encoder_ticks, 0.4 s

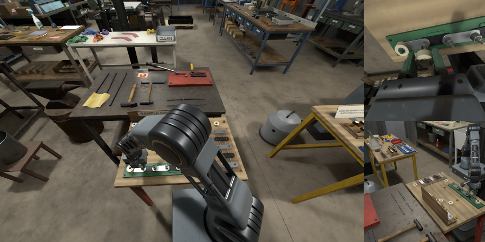R joints -55 31 109 0 40 55, 307 359 88, 0 0 -100, 0 -100 0, 36. Torso joints 518. Base. Camera 18 163 724, 66 -3 -75, -5 -100 0
1417,2404,3287,2048,2503,2677,36,518,0,0,2048

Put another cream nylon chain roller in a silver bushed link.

1418,2458,3286,2048,2451,2676,26,518,0,0,2048
